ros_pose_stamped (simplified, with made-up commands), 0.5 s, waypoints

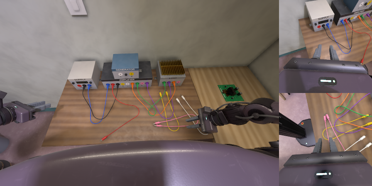R 273 -278 898, 9 54 -84, 99 -17 0, 24. L 384 453 986, 65 -31 -70, -43 -90 1, 27. Base. Camera 123 -5 1476, 52 -3 -85, -6 -100 0
right_pose: {position: {x: 0.2733, y: -0.2778, z: 0.8977}, orientation: {x: -0.732, y: -0.619, z: -0.217, w: 0.184}}
right_gripper: {position: 0.0242}
left_pose: {position: {x: 0.3845, y: 0.4535, z: 0.9864}, orientation: {x: 0.899, y: -0.201, z: 0.379, w: 0.087}}
left_gripper: {position: 0.0269}
base: {forward: 0.0000, left: 0.0000, turn_left: 0.000}

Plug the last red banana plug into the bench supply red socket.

right_pose: {position: {x: 0.2724, y: -0.2762, z: 0.8984}, orientation: {x: -0.733, y: -0.619, z: -0.217, w: 0.183}}
left_pose: {position: {x: 0.3836, y: 0.4552, z: 0.9860}, orientation: {x: 0.899, y: -0.200, z: 0.380, w: 0.088}}
base: {forward: -0.0190, left: 0.1363, turn_left: 0.264}
